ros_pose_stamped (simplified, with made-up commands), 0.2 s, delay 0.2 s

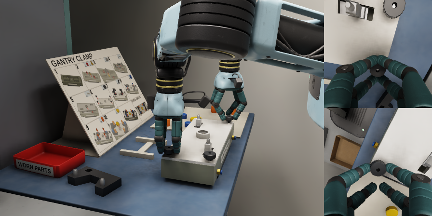R 337 -159 82, -1 0 -100, 88 47 -1, 22, tips 19 -19 131, 19 19 131, -19 9 128, -19 -10 128. L 425 147 78, 0 0 -100, -21 98 0, 0, tips 19 5 130, 19 -6 131, -19 -6 131, -19 5 131. Base. Camera 200 834 370, 32 -91 -26, -94 -33 0
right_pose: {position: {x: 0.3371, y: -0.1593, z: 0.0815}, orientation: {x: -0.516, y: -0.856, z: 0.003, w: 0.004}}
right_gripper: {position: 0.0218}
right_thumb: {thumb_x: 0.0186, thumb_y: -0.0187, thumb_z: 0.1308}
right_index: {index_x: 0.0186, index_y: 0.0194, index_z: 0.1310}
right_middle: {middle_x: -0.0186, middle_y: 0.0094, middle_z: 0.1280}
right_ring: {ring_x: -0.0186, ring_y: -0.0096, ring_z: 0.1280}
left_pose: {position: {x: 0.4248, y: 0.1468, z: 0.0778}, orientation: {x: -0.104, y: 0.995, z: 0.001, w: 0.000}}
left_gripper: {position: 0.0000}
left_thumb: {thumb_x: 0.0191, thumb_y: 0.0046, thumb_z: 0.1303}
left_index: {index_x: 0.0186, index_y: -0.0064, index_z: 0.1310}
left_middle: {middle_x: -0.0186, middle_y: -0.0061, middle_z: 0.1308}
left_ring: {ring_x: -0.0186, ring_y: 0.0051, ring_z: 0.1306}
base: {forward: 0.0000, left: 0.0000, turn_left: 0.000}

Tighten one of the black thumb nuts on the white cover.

right_pose: {position: {x: 0.3372, y: -0.1597, z: 0.0761}, orientation: {x: -0.517, y: -0.856, z: 0.002, w: 0.003}}
right_gripper: {position: 0.0069}
right_thumb: {thumb_x: 0.0187, thumb_y: -0.0099, thumb_z: 0.1288}
right_index: {index_x: 0.0186, index_y: 0.0062, index_z: 0.1269}
right_middle: {middle_x: -0.0186, middle_y: 0.0054, middle_z: 0.1270}
right_ring: {ring_x: -0.0186, ring_y: -0.0056, ring_z: 0.1270}
left_pose: {position: {x: 0.4247, y: 0.1467, z: 0.0779}, orientation: {x: -0.104, y: 0.995, z: 0.001, w: 0.000}}
left_thumb: {thumb_x: 0.0181, thumb_y: -0.0046, thumb_z: 0.1255}
left_index: {index_x: 0.0186, index_y: 0.0105, index_z: 0.1221}
left_middle: {middle_x: -0.0186, middle_y: 0.0099, middle_z: 0.1220}
left_ring: {ring_x: -0.0186, ring_y: -0.0099, ring_z: 0.1226}
